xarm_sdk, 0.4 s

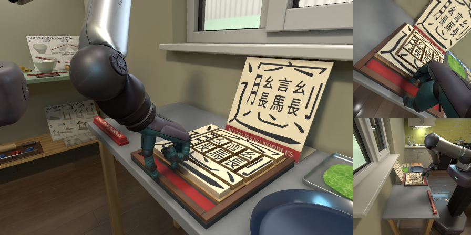R 353 -167 37, 0 0 -100, 100 0 0, 20, tips 15 21 125, 15 69 124, 6 44 74, -10 40 66, -21 39 59. Base. Camera 146 -486 288, 56 75 -35, 80 -60 -1
arm.set_servo_cartesian([352.9, -167.0, 37.3, -179.9, 0.1, 90.1])
arm.set_gripper_position(176)
arm.move_thumb(15.0, 21.5, 124.7)
arm.move_index(15.4, 69.2, 124.5)
arm.move_middle(6.0, 43.6, 74.1)
arm.move_ring(-9.9, 39.9, 66.1)
arm.move_little(-21.1, 39.4, 59.4)
base.move(0.0, 0.0, 0.0)

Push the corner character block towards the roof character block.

arm.set_servo_cartesian([354.6, -159.6, 56.8, -179.9, 0.1, 90.2])
arm.set_gripper_position(190)
arm.move_thumb(15.0, 23.5, 123.8)
arm.move_index(14.0, 75.0, 125.7)
arm.move_middle(5.8, 43.8, 73.7)
arm.move_ring(-9.9, 39.8, 66.0)
arm.move_little(-20.8, 39.4, 59.6)
base.move(0.1, 0.0, 0.0)
